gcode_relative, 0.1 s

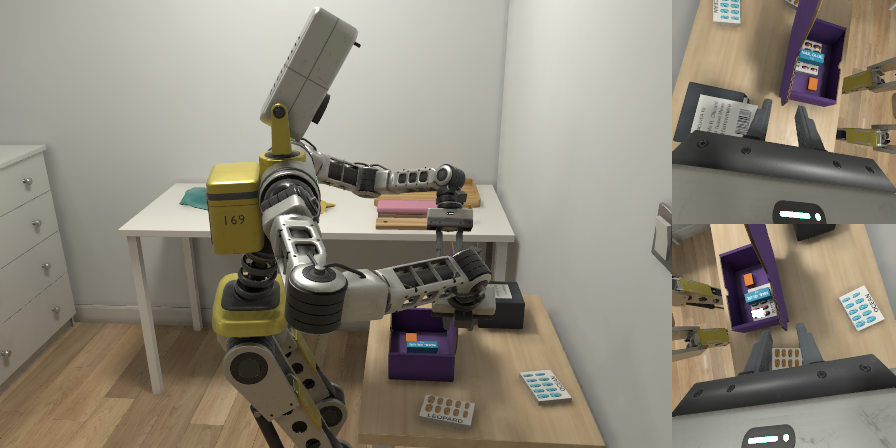R 368 -280 938, 12 57 -81, 97 -22 -1, 34. L 434 36 937, -14 -57 -81, -98 20 2, 33. Base. Camera 56 -1287 1543, 7 93 -35, 100 -9 -3

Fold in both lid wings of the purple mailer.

T1 G91 G1 X0.9 Y-0.2 Z0.1
T2 G91 G1 X0.9 Y-0.2 Z0.0
M100 (base) -0.9 0.0 0.0
